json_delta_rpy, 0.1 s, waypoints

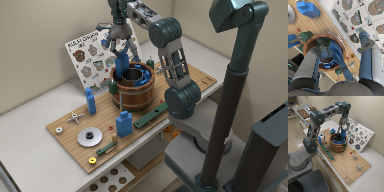R 625 70 255, -1 0 -100, 25 -97 0, 26, tips 0 -22 156, 97 0 156, 0 23 157, -97 0 156. Base. Camera -372 686 1039, 59 -44 -68, -60 -80 0

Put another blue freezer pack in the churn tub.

{"arm": {"position": {"x": -0.9, "y": -0.5, "z": -80.4}, "rotation": {"roll": -0.1, "pitch": -0.6, "yaw": -0.5}, "grip": 0.07, "thumb": {"thumb_x": 0.0, "thumb_y": 15.0, "thumb_z": -7.0}, "index": {"index_x": 0.5, "index_y": 0.0, "index_z": 0.5}, "middle": {"middle_x": 0.0, "middle_y": -26.9, "middle_z": -15.0}, "ring": {"ring_x": -0.4, "ring_y": 0.0, "ring_z": 0.6}}, "base": {"forward": 1.0, "left": 0.0, "turn_left": 0.0}}
